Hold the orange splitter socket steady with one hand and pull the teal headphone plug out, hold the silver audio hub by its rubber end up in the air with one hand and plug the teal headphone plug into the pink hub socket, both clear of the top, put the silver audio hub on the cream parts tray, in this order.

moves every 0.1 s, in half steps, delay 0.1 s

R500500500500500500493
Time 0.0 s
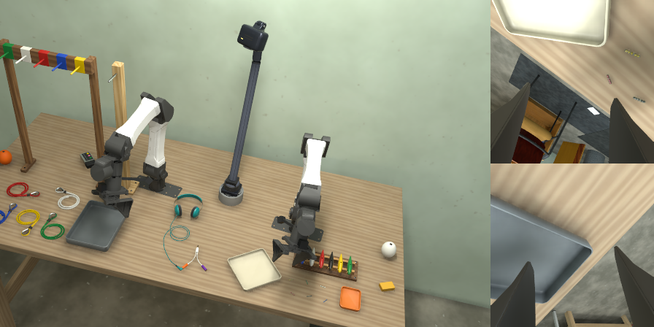C539 R423847593491592462559473424075 L569849551476583450596529504075

R498474496493502502500
R494432491481506509500
R495382486468506514500
R496346485458506516500
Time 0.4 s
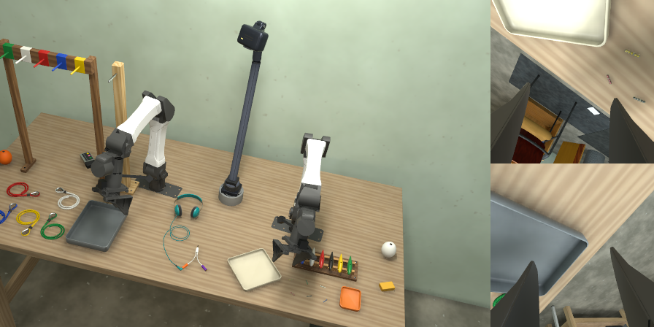C539 R423837592487588454558469425068 L569849551476583450596529504075

R505330489454504519500
R515326493456500520500
R527330497457496518500
R533334499455494517500
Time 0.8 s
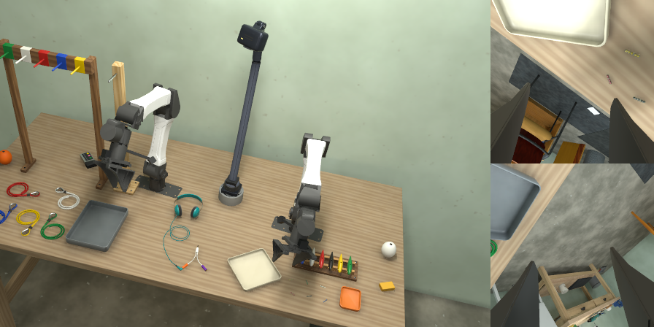C539 R425806589478569431563457436068 L569849551476583450596529504075

R537338507457494515500
R538336513454492516500
R533334519452494515500
R526336522452494512500
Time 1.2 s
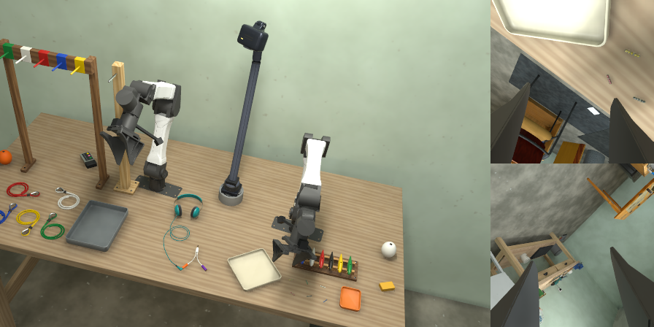C539 R431777590476544414571448453068 L569849551476583450596529504075

R516332526450498511500
R509326531447500508500
R501326536444504506500
R491334536446508503500
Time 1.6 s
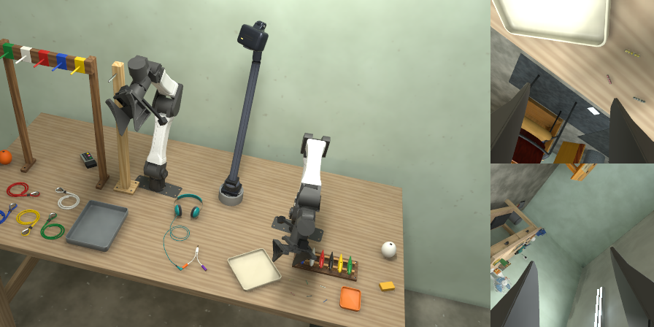C539 R433750594475517405575441470068 L569849551476583450596529504075

R478344541446514500500
R464352546447518498500
R449368552449524495500
R444376560449528495500
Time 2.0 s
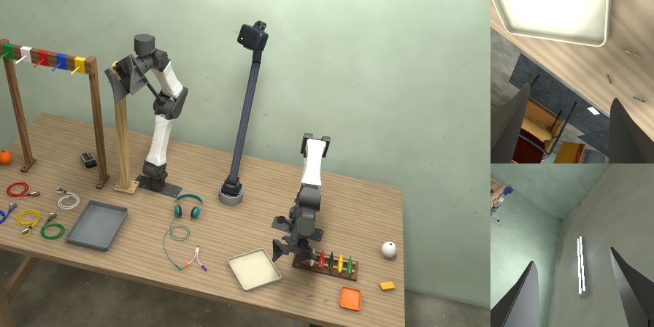C539 R427723602465486408573433482068 L569849551476583450596529504075

R440390565454530496500
R440398572456534495500
R433414575462536497500
R428434571468536496500
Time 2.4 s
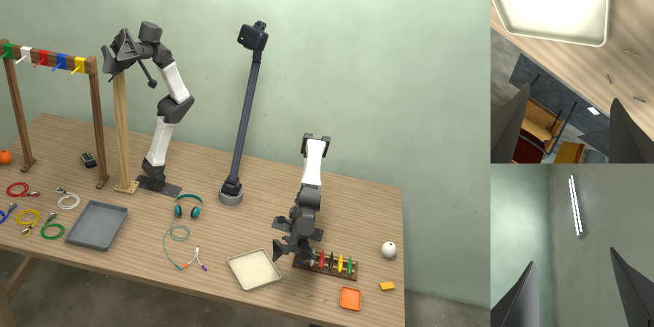C539 R414702616443461427566426488068 L569849551476583450596529504075

R423452575471536496500
R427462580475536494500
R426476587479536492500
R430484595481536491500
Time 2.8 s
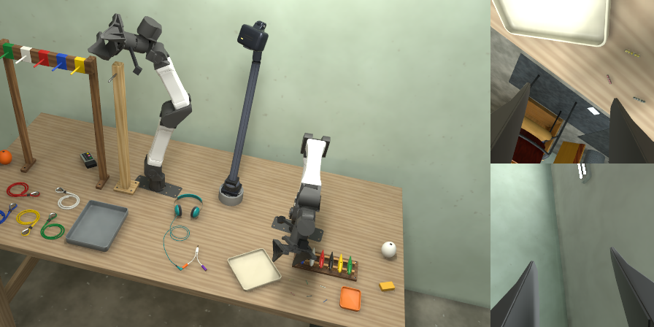C539 R400695631426453451560421485068 L569849551476583450596529504075

R432492609482536487500
R435502619482536484500
R439512634478538479500
R446518644478536476500
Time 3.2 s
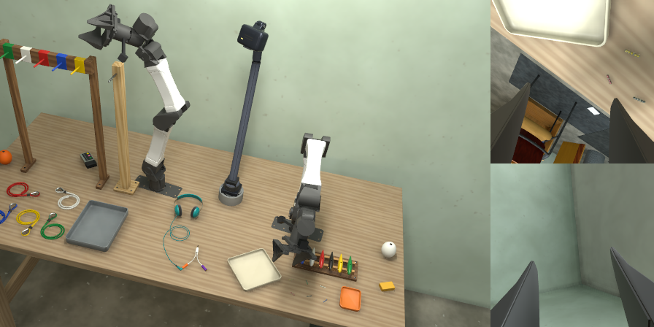C539 R388695653413457477547414482068 L569849551476583450596529504075

R455532650477534473500
R467548647477530471500
R464570647472526467500
R467582640472520464500
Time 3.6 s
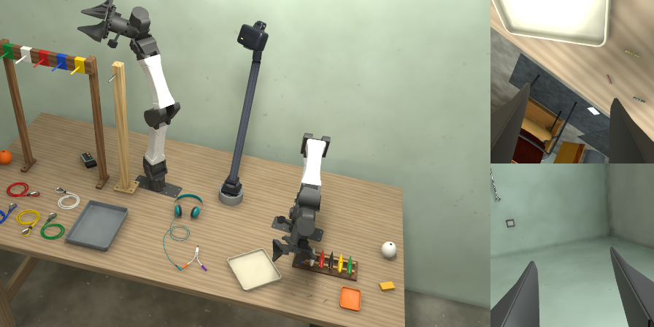C539 R380703681404472502528405487068 L569849551476583450596529504075

R466596628471514462500
R459610616472508460500
R454624590476502458500
R447636565480494456500
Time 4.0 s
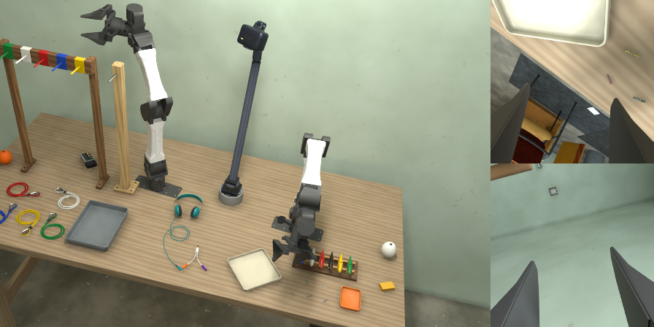C539 R373722703401498512502400504068 L569849551476583450596529504075

R448648541486488455500
R450656521491482454500
R455666507494478454500
R460668500497478453500
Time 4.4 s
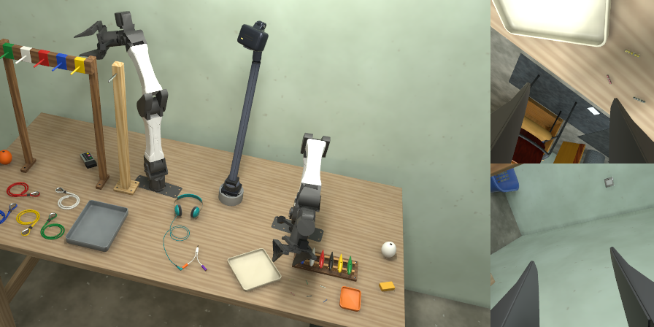C539 R364750708404527502473404509068 L569849551476583450596529504075

R470674498501476451500
R478672496504474451500
R488670493507474450500
R493668490508472451500
